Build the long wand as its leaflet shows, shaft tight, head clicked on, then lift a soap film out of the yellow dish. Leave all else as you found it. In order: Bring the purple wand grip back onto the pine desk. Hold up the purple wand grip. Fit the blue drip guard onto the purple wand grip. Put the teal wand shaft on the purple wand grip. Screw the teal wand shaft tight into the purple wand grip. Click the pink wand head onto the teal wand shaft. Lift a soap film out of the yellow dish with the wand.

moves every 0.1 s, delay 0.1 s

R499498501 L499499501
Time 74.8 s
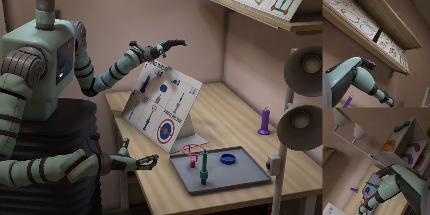C523 R486647523545496589584535460081t513490603i518589604m503590605e379659518 L513609660552493415423540450081t513510603i518411604m503411605e420667710

R503493504498500501500t500506501i500494501m500494500 L503499495501500502500
R510484509494501502500t500511501i500489501m500488500 L510499487503499505500
R515480512491501503500t500511501i500487501m500488500 L518500479505498508500
R516479513491501504500t500505500i500496500m500495500 L524500473507498511500
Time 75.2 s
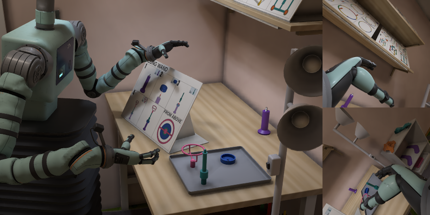C523 R490643526545502589583535457071t513498605i518580606m503581605e381657515 L517610656553498415422537450081t513510603i518411604m503411605e423667707

R518475515490501504500t500504500i500496500m500495500 L524498470507499512500
R522469520488501504500t500506500i500497500m500498500e531480475 L522495471508499512500
R525465522486501504500t501523499i500486500m500492500e541477476 L518493475507498511500
R526464523486501504500t500505500i500498500m500498500e546473478 L513491480506499510500
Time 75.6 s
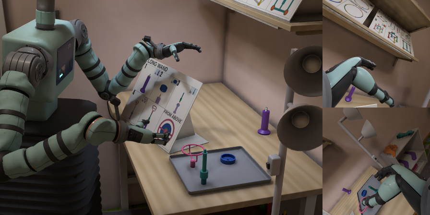C523 R499632533546520587580532450058t513505605i518574606m503576605e390649505 L528610642553517417417528452081t513510603i518411604m503411605e441665695

R526465524487501503500t500495500i500503500 L509488483506500509500
R527466524487501501500m500502500 L507486484506500509500
R527466524487501500500 L506481482506500510500
R527466525487501500500m500501500 L504475479507500511500e540470477
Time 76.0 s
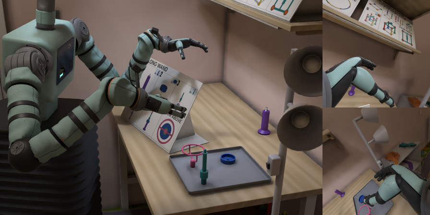C523 R512618543546539580579524443056t513505605i518574606m503574605e412636497 L532605634550531419413520454081t513510603i518411604m503411605e455659687

R527467525488501499500 L502470479508501512500e543460482
R528468525488501498500 L500467480508501513500e541454482
R527468526488501498500 L499466482508501512500e537451482
R526468526489501498500 L498466483508501511500e530452477
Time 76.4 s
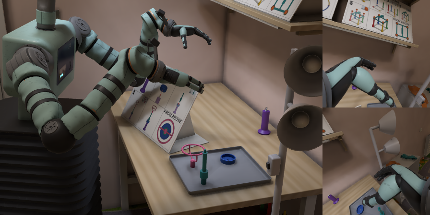C523 R525605553548553570578511438058t513504605i518574606m503574605e434623498 L533593624541549423410508457081t513510603i518411604m503411605e473643677

R523473523491501498500 L497470486508501510500e521458479
R517479519493501498500 L497477490506501507500e515466491
R509487512495500498500 L497487495503501504500e509480501
R503494506 L498494499501500501500
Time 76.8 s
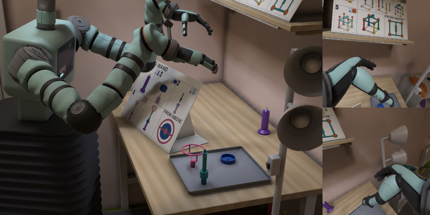C523 R535595561551560562577501436058t513504605i518574606m503574605e450613506 L533583618533561428409500459081t513510603i518411604m503411605e483624670

hold
hold
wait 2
L498499502
R498498502 L497498503
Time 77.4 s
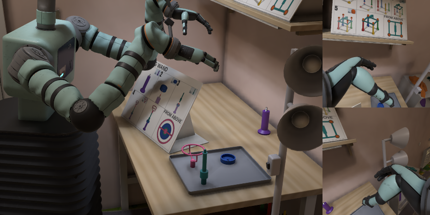C523 R535594562551560561577500436058t513504605i518574606m503574605e452612508 L532582618533562428409500459081t513510603i518411604m503411605e484622670

R498497502
hold
hold
L499498501
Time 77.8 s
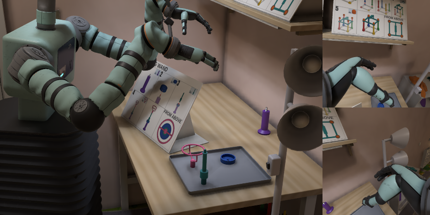C523 R535594562551560561577500436058t513504605i518574606m503574605e452612508 L532582618533562428409500459081t513510603i518411604m503411605e484622670

hold
B500500506
B500500517
B499500528
B499499538
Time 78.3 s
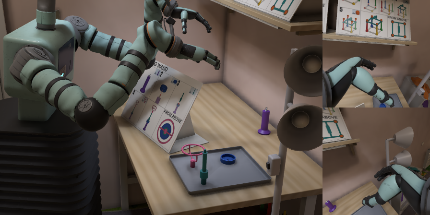C523 R537594567549560563579500439058t513504605i518574606m503574605e454612509 L532582623535562430410500456081t513510603i518411604m503411605e483622672

B499499548
B499499557
B499499564
B499499570
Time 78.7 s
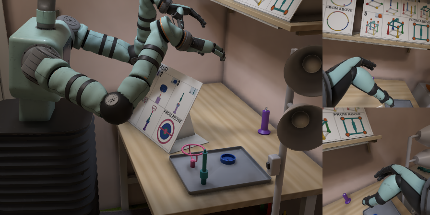C523 R543594591538560570588500452058t513504605i518574606m503574605e469612519 L530582645546562436419500442081t513510603i518411604m503411605e474622685

B499499574
B499499575
B499499576
B499500574
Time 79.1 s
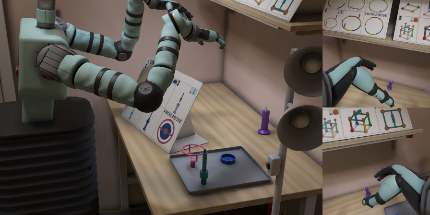C523 R545594627521560577596500474058t513504605i518574606m503574605e490612539 L520582676559562448434500425081t513510603i518411604m503411605e457622702

B499500570
B499499565
B499499558
B499499550
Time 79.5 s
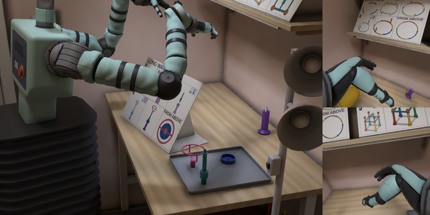C523 R540594660504560580600500495058t513504605i518574606m503574605e505612563 L505582703569562462451500413081t513510603i518411604m503411605e437622714

B500499540
B500500530
B500500519
hold
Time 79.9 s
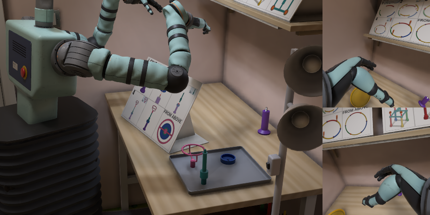C523 R535594676495560580600500506058t513504605i518574606m503574605e511612578 L495582715573562470462500408081t513510603i518411604m503411605e425622719

hold
hold
R499501500 L499501499 B500500500
R499509501e503506500 L499509501e502510502
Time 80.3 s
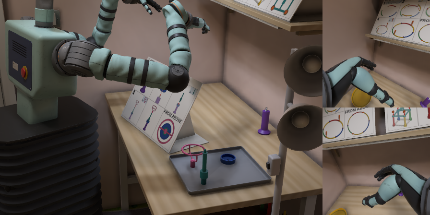C523 R535594677495560580600500507058t513504605i518574606m503574605e512612580 L494582715573562470462500407081t513510603i518411604m503411605e423622720

R500517501e506513499 L499517502e506520502
R501524502499500501500e507519499 L500523502499500501500e508526502
R501526501e507519498 L501526501e506528502
R499523500e507519497 L499523500e506527502
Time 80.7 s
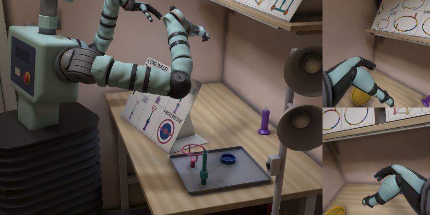C523 R535604678494561579600501507058t513504605i518574606m503574605e514617579 L495591716572562470462499407081t513510603i518411604m503411605e425630720

R497517499e507517498 L497518499e508524502
R496515499e507516499 L497515498e509522502
R497515499e507515499 L497515499e509521503
R498513499e508512498 L497513499501500499500e506516512
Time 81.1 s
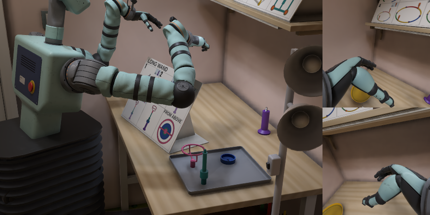C523 R535613677494561579600501506058t513504605i518574606m503574605e517625578 L495601716572562470462499407081t513510603i518411604m503411605e429641721

R497506499501500499500e508507499 L497506498e507508516
R497498499e505500499 L496498499e505501509
R497495499e501497500 Le500499503
hold
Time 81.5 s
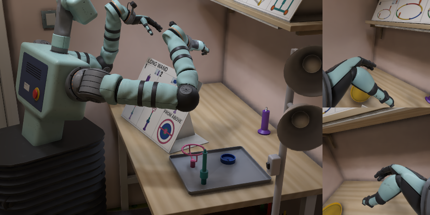C523 R535616677495560580600500506058t513504605i518574606m503574605e520627576 L495603716573562470462500407081t513510603i518411604m503411605e432645726

hold
hold
R514507497499502502500
R527513493498505503500
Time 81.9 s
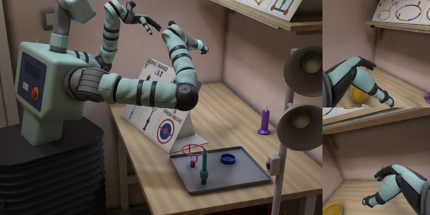C523 R535616677495560580600500506058t513504605i518574606m503574605e519627576 L494603716573562470462500407081t513510603i518411604m503411605e431645726

R535517488497507503500
R540519485497508504500
R541520483498507503500
R541521482498507502500
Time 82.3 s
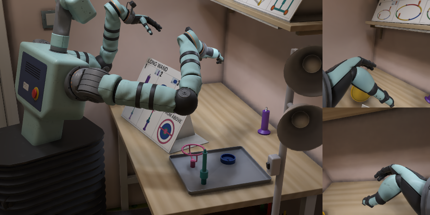C523 R552624671499563577600506496058t513504605i518574606m503574605e519629573 L494603716573562470462500407081t513510603i518411604m503411605e431645726

R542521481498507502500
R540522480498507502500
R539523479498506501500
R539523479499506499500
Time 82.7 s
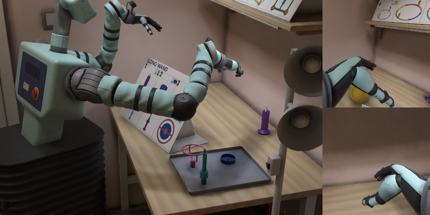C523 R571635662504566575599510486058t513504605i518574606m503574605e517633570 L494604716573562470462500407081t513510603i518411604m503411605e431645726

R538524479500506499500
R537525478500505498500
R535527479501505497500
R534529480502505497500
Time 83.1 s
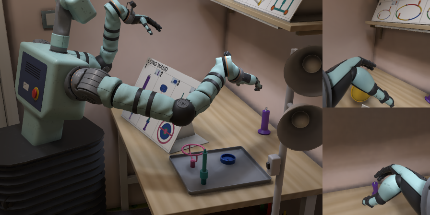C523 R589647653510566575597508479058t513504605i518574606m503574605e516637569 L494604716573562470462500407081t513510603i518411604m503411605e431645726

R533532483503505495500
R530533487504505494500
R522529495504505494500
R514524502504504494500
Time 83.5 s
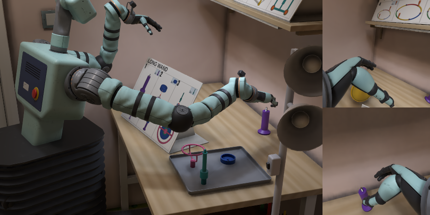C523 R604661646520561577596504473058t513504605i518575606m503574605e515644571 L494604716573562470462500407081t513510603i518411604m503411605e431645726

R505513504
hold
R498498501500501499500
hold
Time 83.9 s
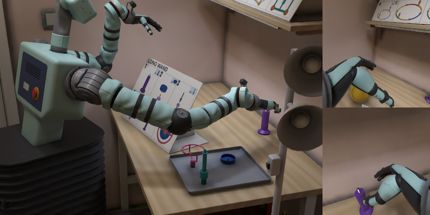C523 R607667647524558578595500470058t513504605i518575606m503574605e514648575 L494604716573562470462500407081t513510603i518411604m503411605e431645726

hold
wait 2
R498496500
hold
hold
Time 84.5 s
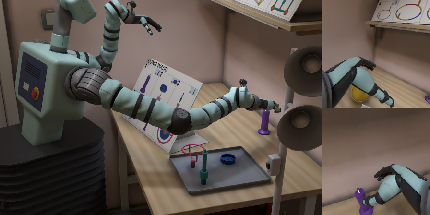C523 R607666647525558578595500470058t513504605i518575606m503574605e514648575 L494604716573562470462500407081t513510603i518411604m503411605e431645726

hold
R499505508
R500513516
R501518519
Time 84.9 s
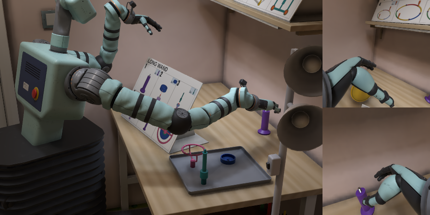C523 R608668649525558578595500470058t513504605i518575606m503574605e514649576 L494603716573562470462500407081t513510603i518411604m503411605e431645726

R503519519
R503516516
R502512512
R501509509
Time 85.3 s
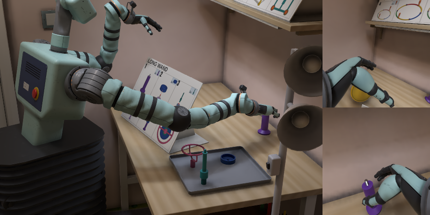C523 R610677657524558578595500470058t513504605i518575606m503574605e514651587 L494604716573562470462500407081t513510603i518411604m503411605e431645726

R500507507
R499503505
hold
hold
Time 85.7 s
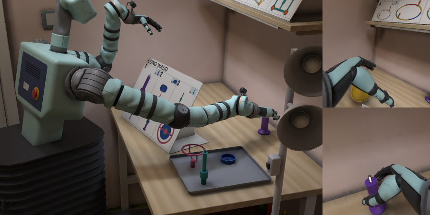C523 R611680660525558578595500470058t513504605i518575606m503574605e514651592 L494604716573562470462500407081t513510603i518411604m503411605e431645726

Rt500501500i500499500m500497500
Rt500504500i500497500m500495500
Rm500495500
Ri500497500m500495500
Rt500503500i500497500m500495500
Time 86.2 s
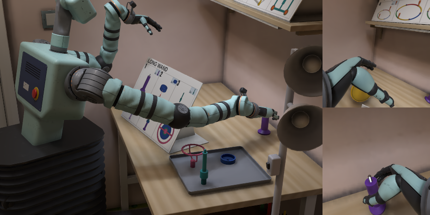C523 R611680660525558578595500470052t513507605i518572606m503570605e514651592 L494604716573562470462500407081t513510603i518411604m503411605e431645726

Rt500503500i500497500m500495500
Rt500503500i500497500m500495500
Rt500504500i500496500m500495500
Rt500504500i500496500m500495500
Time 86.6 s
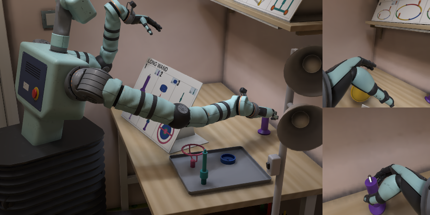C523 R611680660525558578595500470044t513510605i518568606m504564605e514651592 L494604716573562470462500407081t513510603i518411604m503411605e431645726

Rt500504500i500495500m500495500
Rt500504500i500494500m500495500
Rt500504500i500494500m500495500
Rt500505500i500493500m500495500
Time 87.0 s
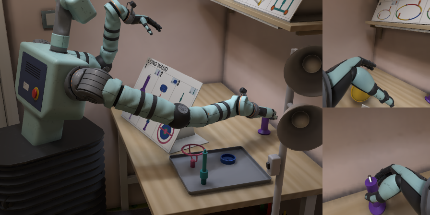C523 R611680660525558578595500470033t513514605i518562606m504558605e514651592 L494604716573562470462500407081t513510603i518411604m503411605e431645726

Rt500505500i500493500m500495500
Rt500501500i500493500m500499500
Ri500493499m500500499
Rt500511498i500493498m500495498
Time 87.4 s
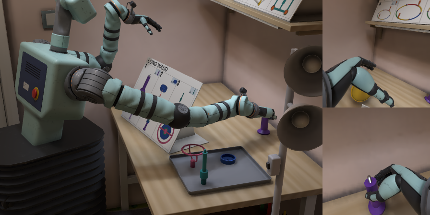C523 R611680660525558578595500470027t513516605i518555606m503555606e514651592 L494604716573562470462500407081t513510603i518411604m503411605e431645726

Rt502531490i499483493m500489496
Rt505545478i499474486m501485493
Rt506547474i499471484m501484492
Rt506547474i499470484m501483492
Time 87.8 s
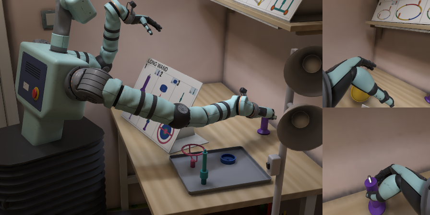C523 R611680660525558578595500470023t513518605i517553605m504553605e514651592 L494604716573562470462500407081t513510603i518411604m503411605e431645726

hold
Rt506546474
hold
hold
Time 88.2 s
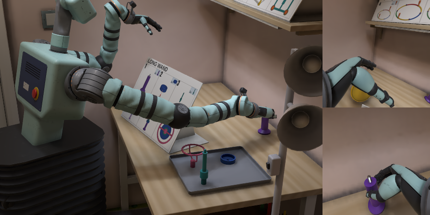C523 R611680660525558578595500470022t513519605i518553605m506554605e514651592 L494604716573562470462500407081t513510603i518411604m503411605e431645726

hold
hold
R497498500
hold
R497498499
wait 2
R497489500t507546474m498482491
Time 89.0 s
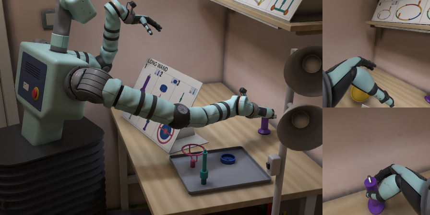C523 R610680659525558578595500470022t513519605i518553605m507554605e514651592 L494604716573562470462500407081t513510603i518411604m503411605e431645726

R497478500
R493470499501497501500
R486467497501494501500e504489481
R476465493501493501500t507546473m496481490
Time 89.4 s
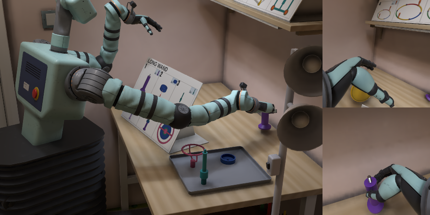C523 R609673659523558578596501471022t513519605i519553605m508554605e515649589 L494604716573562470462500407081t513510603i518411604m503411605e431645726

R467465491501492502500
R461467490501491501500
R458469489501491501500t507546474m500483492
R458470489500491501500
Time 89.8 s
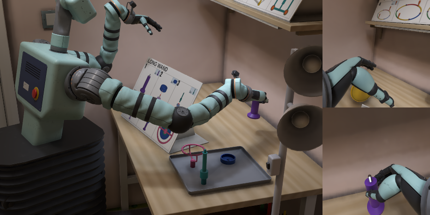C523 R596659656514557581598502482022t515519605i518554605m503553605e514646572 L494604716573562470462500407081t513510603i518411604m503411605e431645726

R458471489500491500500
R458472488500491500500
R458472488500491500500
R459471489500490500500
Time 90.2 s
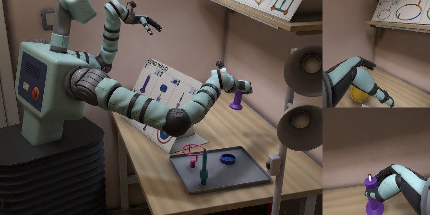C523 R578647650504557582600502494022t517519605i517554605m503552605e511640556 L494604716573562470462500407081t513510603i518411604m503411605e431645726

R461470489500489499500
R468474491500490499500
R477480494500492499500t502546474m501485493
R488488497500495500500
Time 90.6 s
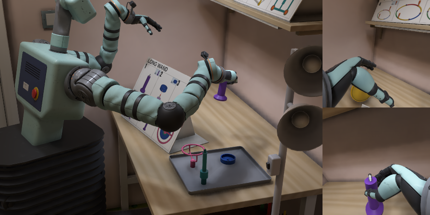C523 R562636646493557582600500508021t518519605i517554605m503552605e506630545 L494603716573562470462500407081t513510603i518411604m503411605e431645726

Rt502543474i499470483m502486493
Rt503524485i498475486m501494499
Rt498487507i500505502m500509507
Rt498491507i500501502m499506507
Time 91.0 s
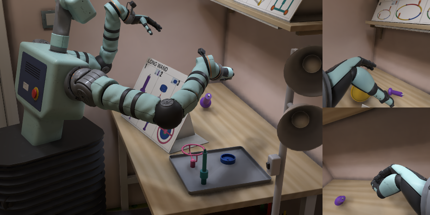C523 R559633645490557581599501512000t515542597i517545603m504536598e505627543 L494604716573562470462500407081t513510603i518411604m503411605e431645726

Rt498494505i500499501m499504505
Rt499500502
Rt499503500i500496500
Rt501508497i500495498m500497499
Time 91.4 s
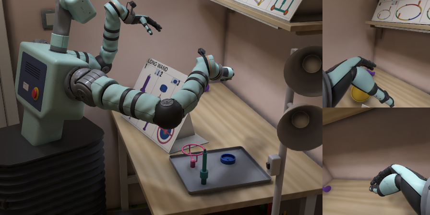C523 R559633645490557581599501512000t513534604i518546605m503542605e505627543 L494604716573562470462500407081t513510603i518411604m503411605e431645726

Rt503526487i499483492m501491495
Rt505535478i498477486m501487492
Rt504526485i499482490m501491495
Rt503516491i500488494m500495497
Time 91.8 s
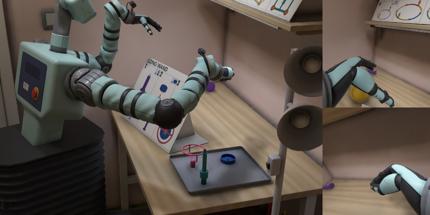C523 R559633645490557581599501512000t512540602i517544605m503539604e505627543 L494604716573562470462500407081t513510603i518411604m503411605e431645726

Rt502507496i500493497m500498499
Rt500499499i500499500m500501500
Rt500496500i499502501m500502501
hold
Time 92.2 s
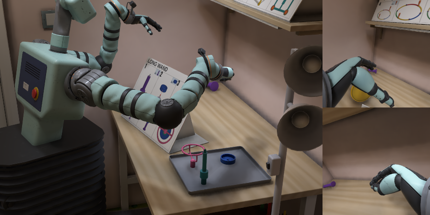C523 R559633645490557581599501512000t512540602i519544605m503540604e505627543 L494604716573562470462500407081t513510603i518411604m503411605e431645726

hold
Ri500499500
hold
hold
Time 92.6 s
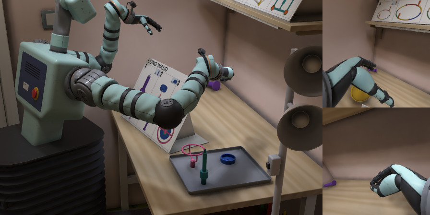C523 R559633645490557581599501512000t512537602i518545606m503540605e505627543 L494604716573562470462500407081t513510603i518411604m503411605e431645726

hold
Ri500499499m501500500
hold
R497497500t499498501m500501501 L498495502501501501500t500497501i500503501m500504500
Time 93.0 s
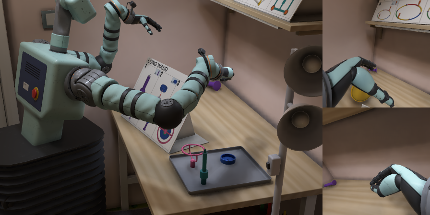C523 R559633645490557581599501512000t512537602i519545605m503540605e505627543 L494604716573562470462500407081t513510603i518411604m503411605e431645726

R495492500499500500500t498486503i501511502m499513503 L497487510503503505500t500491501i500509501m500509500e494478519
R493487501t498469504i500527503m499531503 L497478518505505509500t500488501i500511501m500512500e487460532
R490482502498500501500t499462501i500535500m500538499 L496472525507506512500t500488500i500512500m500512500e484450531
R488478502497500501500t501471499i499526498m501527498 L495471526508505513500t500489500i500510500m500512500e485450524
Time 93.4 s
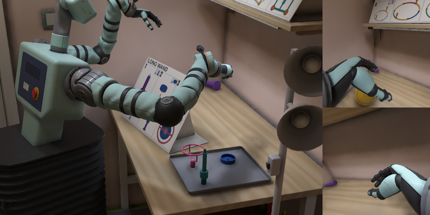C523 R557630645490558581599501512031t511518606i519563608m502561608e505625543 L494598721564571471457502410067t513500605i518421606m504421605e428635733

R487477502497500501500t501485498m501514497 L494476521507504511500t500493500i500504500m500503500e487459516
R487476502497500501500 L494482515507503509500t500498500i500499500m500501500e489467510
R487475502497500500500 L493486512509501510500t500498500i500500499m500501500e489469507
R487476503497499500500t501500500i499500500m500501500 L491489511511499511500t501481498i500513499m500508499e486468507
